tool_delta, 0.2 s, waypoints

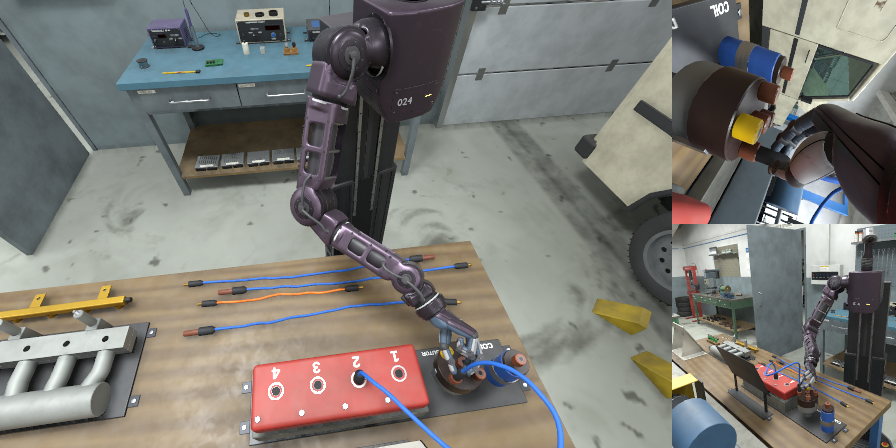R 242 642 158, -2 44 -90, 100 -6 -5, 11, tips 12 27 104, 20 49 105, 7 52 105, -9 36 47, -18 35 43. Base. Camera 803, 0 77 64, 100 1 0

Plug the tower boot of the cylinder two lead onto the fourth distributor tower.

R498501501500500500504t500497500i501503500m501503500r500500500l500500500 B500500500
